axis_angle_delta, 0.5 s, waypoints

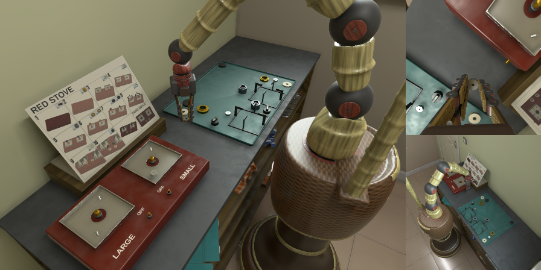R 574 -27 138, 0 -1 -100, 89 46 -1, 22. Base. Camera 234 768 816, 24 -70 -67, -95 -31 -2

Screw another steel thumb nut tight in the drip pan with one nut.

position: 6.6 12.4 1.6; rotation: 0.02 0.00 1.00 45.5; gripper: 1.1
base: 0.0 0.0 0.0
